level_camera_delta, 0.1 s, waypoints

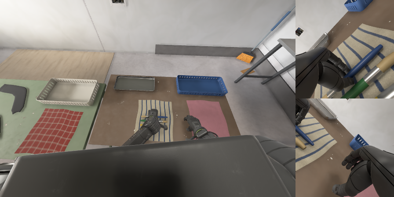R 244 621 168, -2 99 16, -6 -16 98, 45, tips 12 10 104, 18 68 106, 3 68 105, -10 69 102, -23 70 91. L 48 676 239, 1 100 9, -13 9 -99, 10, tips 14 -27 105, 17 -49 107, 3 -49 105, -10 -48 102, -24 -44 92. Base. Head -5 60. Camera 691, 0 87 50, 100 0 0

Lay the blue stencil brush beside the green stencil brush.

R436511459492506500499t500500500i500500500r500499500 L498487498500500500535t499517500i501481498m500481500r500483500l500475500 B500501500 E504498
